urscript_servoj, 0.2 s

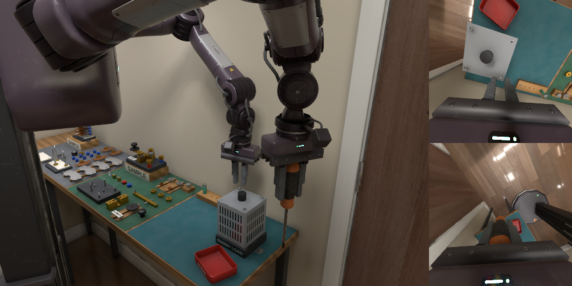R joints 115 53 -127 115 -68 7 -122, 431 -250 333, 0 0 -100, -100 -1 0, 29. L joints 94 13 -133 87 -48 6 -155, 473 84 186, 0 0 -100, -64 77 0, 18. Torso joints 948. Base. Camera 116 -721 647, 30 88 -36, 94 -33 -1
servoj([2.0111, 0.9210, -2.2243, 2.0015, -1.1925, 0.1163, -2.1378]) # right
rq_move(188) # right
servoj([1.6474, 0.2305, -2.3142, 1.5262, -0.8458, 0.0961, -2.7107]) # left
rq_move(214) # left
set_torso([0.948])
set_base([0.000, 0.000, 0.0000])

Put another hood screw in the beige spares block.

servoj([2.0123, 0.9211, -2.2236, 2.0024, -1.1934, 0.1170, -2.1371]) # right
rq_move(254) # right
servoj([1.6570, 0.2180, -2.3385, 1.5257, -0.8229, 0.1084, -2.8069]) # left
set_base([0.000, 0.000, -0.0001])
